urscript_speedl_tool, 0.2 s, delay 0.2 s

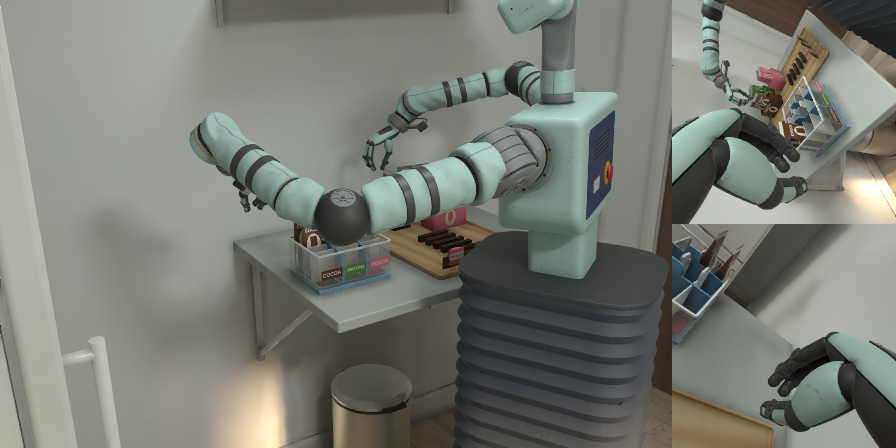R 104 490 1871, -7 100 -1, -97 -7 -22, 13, tips 12 26 105, 20 52 105, 5 53 106. L -175 420 1324, -20 93 30, -70 8 -71, 13, tips 12 -27 104, 21 -53 105, 5 -52 105. Base. Camera 701, -1 33 94, 100 2 0

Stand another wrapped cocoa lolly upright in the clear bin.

speedl(in_tool([-0.075, -0.117, 0.057, -0.02, 0.04, -0.52]), a=5) # right
rq_move(213) # right
set_thumb([0.000, 0.000, 0.000]) # right
set_index([0.000, 0.000, 0.000]) # right
set_middle([0.000, 0.000, 0.000]) # right
speedl(in_tool([0.000, 0.000, 0.000, 0.00, 0.00, 0.00]), a=5) # left
rq_move(211) # left
set_thumb([0.000, 0.000, 0.000]) # left
set_index([0.000, 0.000, 0.000]) # left
set_middle([0.000, 0.000, 0.000]) # left
set_base([0.000, 0.000, 0.00])
